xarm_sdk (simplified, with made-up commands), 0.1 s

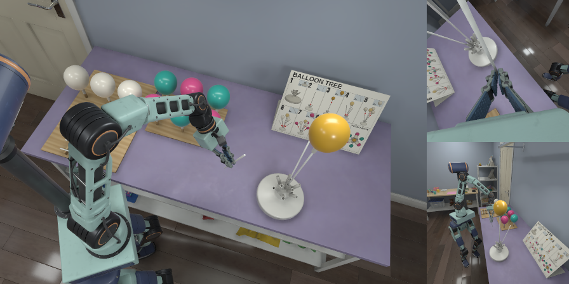R 487 112 259, 36 -39 -85, -83 -55 -10, 5. Base. Camera 244 -297 1225, 19 45 -87, 95 -31 5
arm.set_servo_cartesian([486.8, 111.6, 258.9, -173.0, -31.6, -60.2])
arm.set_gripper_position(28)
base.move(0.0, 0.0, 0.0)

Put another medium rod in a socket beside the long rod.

arm.set_servo_cartesian([534.1, 82.0, 261.3, -169.1, -40.8, -64.5])
arm.set_gripper_position(0)
